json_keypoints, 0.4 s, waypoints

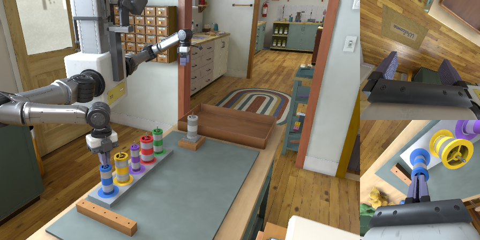R 261 -503 990, 0 0 -100, 66 75 0, 3. L 345 517 1135, 0 0 -100, 0 -100 0, 94. Base. Camera 698 -1266 1513, -19 90 -40, 98 21 0
{"right": {"points": [261.5, -503.7, 1110.3, 253.7, -512.1, 990.3, 268.8, -494.8, 990.3]}, "left": {"points": [345.1, 516.6, 1255.5, 345.0, 459.6, 1135.5, 345.1, 573.6, 1135.4]}, "base": [0.0, 0.0, 0.000]}

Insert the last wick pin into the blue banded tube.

{"right": {"points": [260.8, -502.8, 1092.2, 254.2, -510.2, 972.2, 267.4, -495.2, 972.2]}, "left": {"points": [345.0, 516.7, 1255.4, 345.0, 459.7, 1135.5, 345.1, 573.7, 1135.4]}}
